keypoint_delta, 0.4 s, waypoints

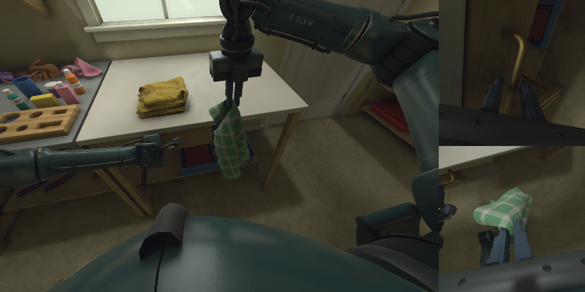R 36 257 386, 0 100 0, 97 0 24, 9. L -234 508 433, -16 71 69, 16 71 -69, 26. Base. Head -14 48. Camera 1225, 0 75 66, 100 0 0

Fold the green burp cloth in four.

R500500500504500501496500499 L499500500496482518504518482 B500500500
